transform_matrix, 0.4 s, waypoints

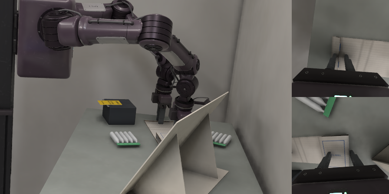R 523 -153 35, 1 18 -98, -4 -98 -18, 60. L 533 106 17, 1 9 -100, -6 -99 -9, 26. Base. Camera -76 -1720 617, 27 93 -26, 96 -26 10
right matrix: 0.999 -0.044 0.014 0.523 -0.046 -0.983 0.177 -0.153 0.006 -0.177 -0.984 0.035; gripper: 0.060
left matrix: 0.998 -0.056 0.008 0.533 -0.056 -0.994 0.092 0.106 0.003 -0.093 -0.996 0.017; gripper: 0.026
base: 0.000 0.000 0.000

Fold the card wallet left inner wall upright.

right matrix: 0.999 -0.043 0.004 0.519 -0.043 -0.988 0.150 -0.153 -0.003 -0.150 -0.989 0.022
left matrix: 0.998 -0.055 -0.001 0.535 -0.055 -0.998 -0.029 0.124 0.001 0.029 -1.000 0.052; gripper: 0.025
